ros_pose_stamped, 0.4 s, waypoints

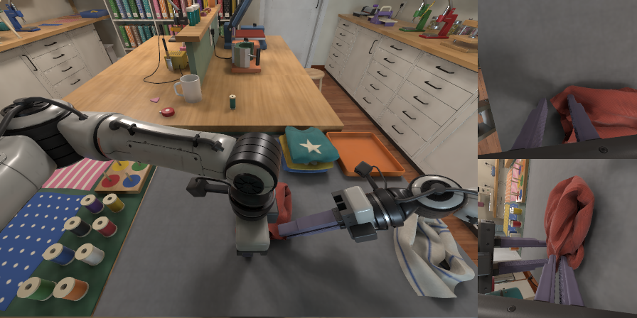R 311 -104 862, -1 85 -53, 1 -53 -85, 7. L 299 -19 838, 0 0 -100, 100 1 0, 38. Base. Head 0 46. Camera 151 0 1257, 70 0 -72, 0 -100 0
right_pose: {position: {x: 0.3108, y: -0.1043, z: 0.8624}, orientation: {x: -0.875, y: -0.005, z: 0.002, w: 0.485}}
right_gripper: {position: 0.0070}
left_pose: {position: {x: 0.2989, y: -0.0194, z: 0.8377}, orientation: {x: -0.704, y: -0.711, z: 0.001, w: 0.001}}
left_gripper: {position: 0.0377}
base: {forward: 0.0000, left: 0.0000, turn_left: 0.000}
head: {pan: -0.001, tilt: 0.798}

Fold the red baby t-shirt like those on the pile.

right_pose: {position: {x: 0.3110, y: -0.1043, z: 0.8624}, orientation: {x: -0.875, y: -0.005, z: 0.002, w: 0.485}}
left_pose: {position: {x: 0.3011, y: -0.0196, z: 0.8362}, orientation: {x: -0.701, y: -0.713, z: 0.000, w: -0.001}}
left_gripper: {position: 0.0276}
base: {forward: 0.0001, left: 0.0000, turn_left: 0.000}
head: {pan: -0.001, tilt: 0.800}
